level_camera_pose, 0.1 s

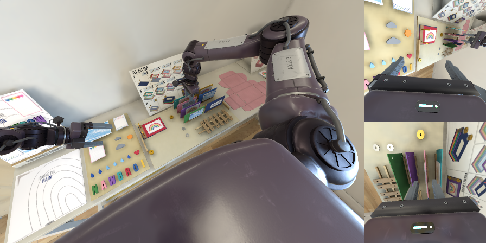R 40 557 520, -3 100 4, -50 -5 86, 36. L -353 501 236, 61 71 35, 61 -71 36, 110. Base. Head -31 58. Camera 699, 0 85 53, 100 0 0
R510639380497600504450495586036 L412625309561571535561429536110 B500500500 E500500

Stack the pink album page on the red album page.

R512640382496600506450493586036 L412625309562570535561429536110
